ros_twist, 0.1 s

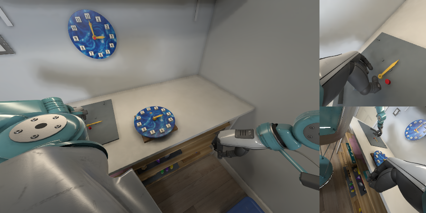R 420 40 143, 0 0 -100, -26 97 0, 0, tips 11 42 121, 22 48 125, 3 51 126. L 115 640 40, 0 0 -100, -34 -94 0, 13, tips 17 -27 106, 17 -67 108, 6 -43 74. Base. Head 47 41. Camera 153 62 502, 52 55 -66, 73 -68 0

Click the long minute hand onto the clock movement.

right_twist: {linear: {x: 0.000, y: 0.000, z: 0.000}, angular: {x: 0.00, y: 0.00, z: 0.00}}
right_gripper: {position: 0.000}
right_thumb: {thumb_x: 0.000, thumb_y: 0.000, thumb_z: 0.000}
right_index: {index_x: 0.000, index_y: 0.000, index_z: 0.000}
right_middle: {middle_x: 0.000, middle_y: 0.000, middle_z: 0.000}
left_twist: {linear: {x: 0.002, y: 0.004, z: -0.055}, angular: {x: 0.00, y: 0.00, z: 0.08}}
left_gripper: {position: 0.013}
left_thumb: {thumb_x: 0.000, thumb_y: 0.000, thumb_z: 0.000}
left_index: {index_x: 0.000, index_y: 0.000, index_z: 0.000}
left_middle: {middle_x: 0.000, middle_y: 0.000, middle_z: 0.000}
cmd_vel: {linear: {x: 0.000, y: 0.000}, angular: {z: 0.00}}
head: {pan: 0.00, tilt: 0.00}
